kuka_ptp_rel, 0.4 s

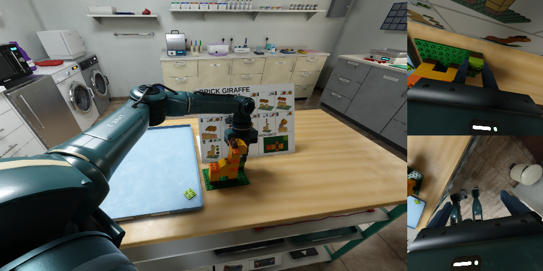R joints 124 45 -96 99 117 -104 56, 422 -201 315, 0 0 -100, 0 -100 0, 110. L joints 90 28 -103 65 108 -81 76, 547 169 47, -17 -14 -98, 67 -74 -1, 30. Torso joints 380. Base. Camera 103 47 483, 68 43 -59, 54 -84 0

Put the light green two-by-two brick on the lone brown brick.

R: PTP_REL {A1 -0.02, A2 0.02, A3 -0.01, A4 0.06, A5 -0.02, A6 0.04, A7 0.03}
L: PTP_REL {A1 0.19, A2 0.11, A3 -0.03, A4 0.30, A5 -0.13, A6 0.03, A7 0.21}
L: GRIP(43.5)
